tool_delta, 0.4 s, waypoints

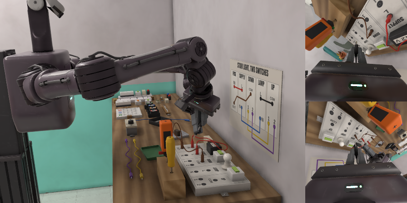R 148 310 985, 8 85 52, -74 -31 60, 11. L 153 386 1106, -1 76 -65, 76 43 49, 11. Base. Camera 546, -1 23 97, 100 5 0

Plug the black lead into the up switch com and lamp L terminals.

R572427543503509513490 L471489552514505507490 B500500500
